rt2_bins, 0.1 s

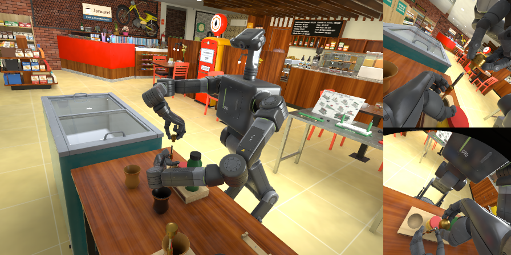R 371 16 260, -1 0 -100, -100 6 1, 20, tips 15 28 124, 25 63 126, 6 63 125, -11 43 56, -22 42 51. L 368 18 136, -87 -39 -31, -40 92 -5, 44, tips 15 -18 125, 21 -77 125, 4 -77 125, -13 -77 122, -28 -79 109. Base. Camera 705 893 703, -40 -83 -38, -91 39 10

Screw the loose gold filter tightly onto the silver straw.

0 128 128 128 128 128 128 240 128 128 128 128 128 128 128 128 128 128 128 128 128 128 128 120 124 127 128 128 128 140 128 128 128 128 128 128 128 128 128 128 128 128 128 128 128 128 128 128
